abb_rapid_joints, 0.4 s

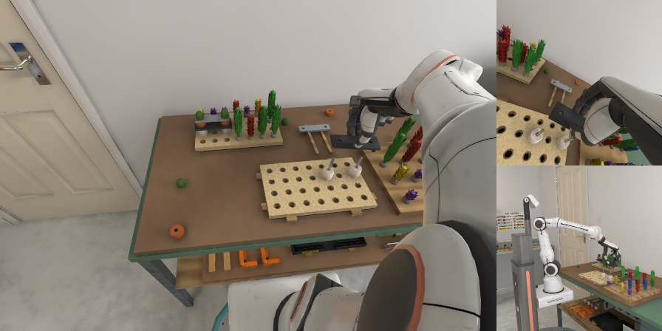R joints 36 -18 123 11 45 -48, 480 -211 178, 5 -2 -100, 97 -22 6, 28, tips 20 42 176, 33 90 177, 9 94 178, -15 61 80, -31 59 72. Torso joints 326. Base. Camera 18 148 629, 65 -6 -76, -10 -100 0
MoveAbsJ [35.8,-17.7,123.4,11.4,44.8,-48.4], vmax, fine, tool0;
g_MoveTo 28.3;
Set_thumb [20.1,42.1,175.7];
Set_index [32.9,89.7,176.9];
Set_middle [8.9,93.7,178.0];
Set_ring [-14.7,61.1,79.9];
Set_little [-31.4,59.0,72.4];
Set_torso [325.9];
Set_base [0.0,0.0,0.0];

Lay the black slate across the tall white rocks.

MoveAbsJ [40.0,-22.1,127.7,17.8,52.9,-66.2], vmax, fine, tool0;
g_MoveTo 13.4;
Set_thumb [23.4,61.4,170.2];
Set_index [32.1,83.4,175.1];
Set_middle [8.5,83.1,174.0];
Set_ring [-14.5,61.1,80.1];
Set_little [-30.5,58.9,72.6];
Set_base [0.0,-0.1,0.0];
